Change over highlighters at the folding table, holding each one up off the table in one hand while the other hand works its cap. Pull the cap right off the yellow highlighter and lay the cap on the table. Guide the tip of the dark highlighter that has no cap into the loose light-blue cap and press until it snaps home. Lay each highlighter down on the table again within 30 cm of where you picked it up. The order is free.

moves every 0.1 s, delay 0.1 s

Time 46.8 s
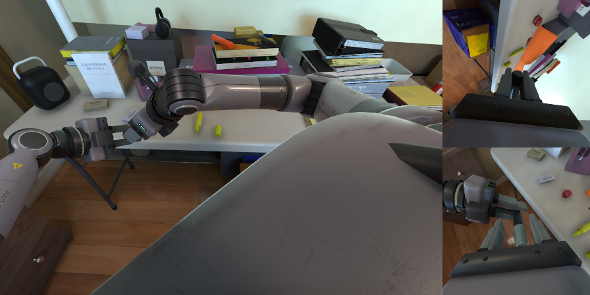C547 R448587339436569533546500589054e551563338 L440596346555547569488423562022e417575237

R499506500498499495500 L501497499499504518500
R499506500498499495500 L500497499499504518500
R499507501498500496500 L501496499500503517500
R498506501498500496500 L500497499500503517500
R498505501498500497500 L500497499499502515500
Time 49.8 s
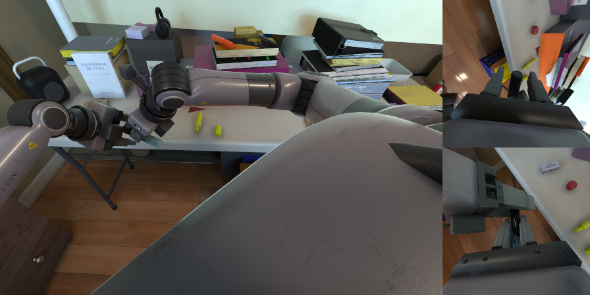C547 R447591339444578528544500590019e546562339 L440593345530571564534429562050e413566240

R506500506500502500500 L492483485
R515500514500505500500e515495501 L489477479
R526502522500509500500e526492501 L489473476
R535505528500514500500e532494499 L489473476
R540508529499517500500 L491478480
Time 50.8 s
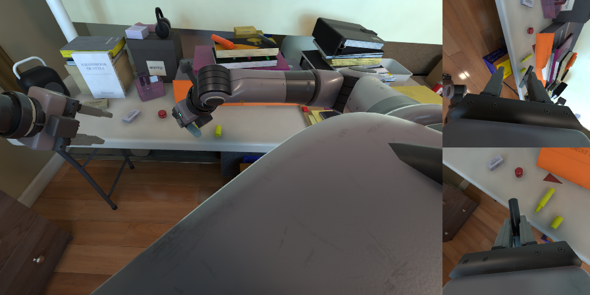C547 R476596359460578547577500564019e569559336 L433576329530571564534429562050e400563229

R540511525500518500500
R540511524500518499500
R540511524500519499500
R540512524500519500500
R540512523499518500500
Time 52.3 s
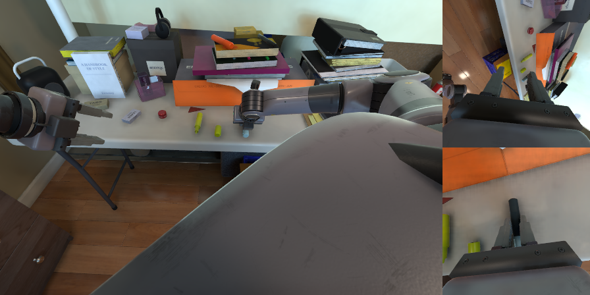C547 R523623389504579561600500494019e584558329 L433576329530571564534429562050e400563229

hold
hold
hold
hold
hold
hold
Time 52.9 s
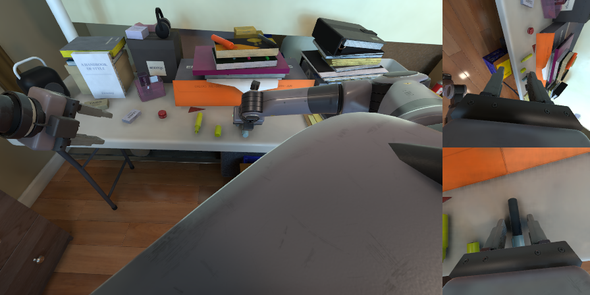C547 R523623389504580560600500494048e584558329 L433576329530571564534429562050e400563229

hold
hold
hold
R500490497
R500479494
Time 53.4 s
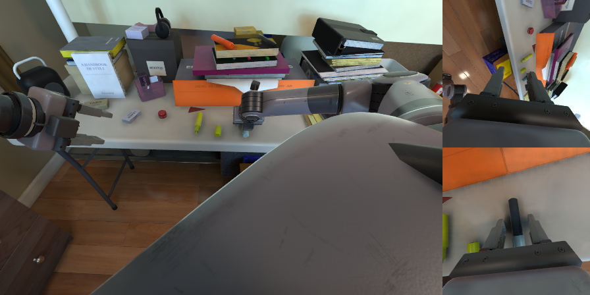C547 R523623388504580560600500494048e584557329 L433576329530571564534429562050e400563229

R500469491
R500464485
R499463479
R499466473
R499471471
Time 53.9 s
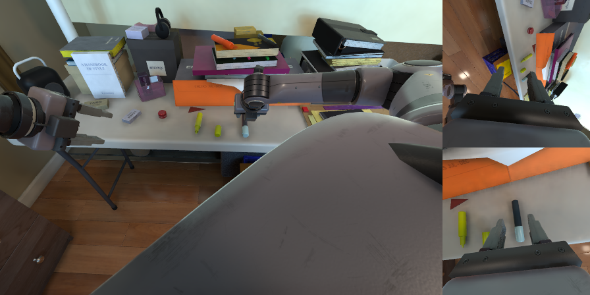C547 R523607382503579561600500495048e588551328 L433576329530571564534429562050e400563229

R499476471
R499481477
R499487484
R500494491
hold
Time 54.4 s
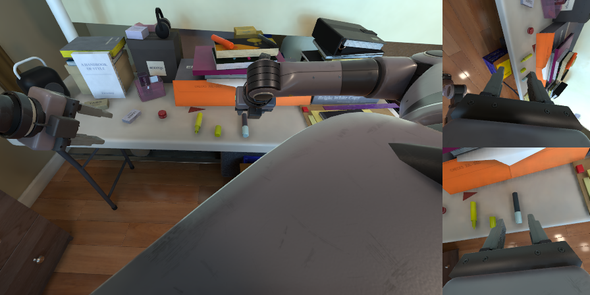C547 R522594368503580561600500495048e591547327 L433576329530571564534429562050e400563229

hold
hold
hold
hold
hold
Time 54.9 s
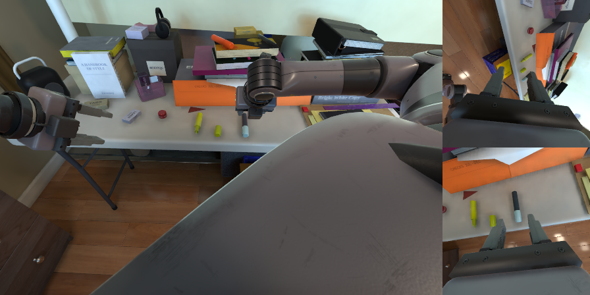C547 R522594367504580560600500495048e591547327 L433576329530571564534429562050e400563229

hold
hold
hold
hold
hold
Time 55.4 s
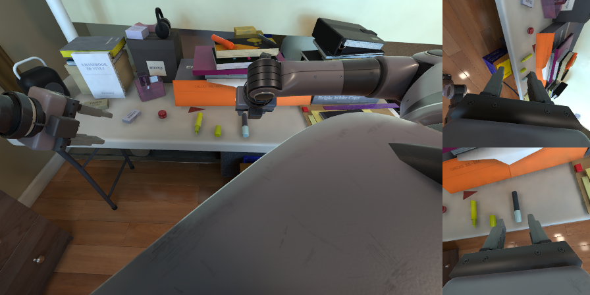C547 R522594367504580560600500495048e591547327 L433576329530571564534429562050e400563229

done
